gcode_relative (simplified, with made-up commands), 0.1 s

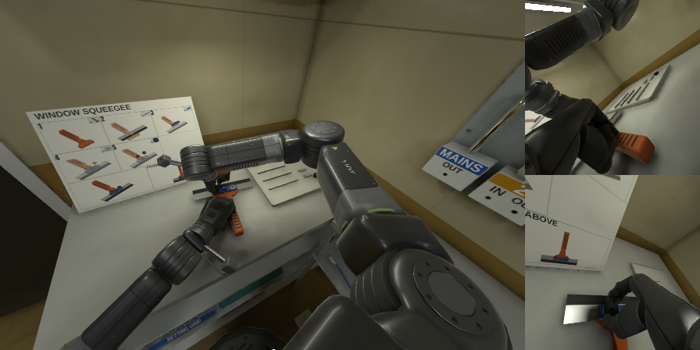R 545 -220 838, 1 0 -100, 69 -73 1, 17, tips 15 31 124, 24 62 125, 7 66 125, -10 42 57, -22 41 51. L 421 -217 831, 32 -52 -79, -41 68 -61, 0, tips 21 -44 80, 17 -51 125, 6 -44 74, -10 -40 66, -22 -39 60. Base. Head -39 36. Camera 125 -55 1300, 55 -50 -67, -62 -78 8

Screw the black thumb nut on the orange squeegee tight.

T1 G91 G1 X0.4 Y1.0 Z0.3 A0.0 B-0.3 C9.1 S18.5
T2 G91 G1 X-0.1 Y0.4 Z0.1
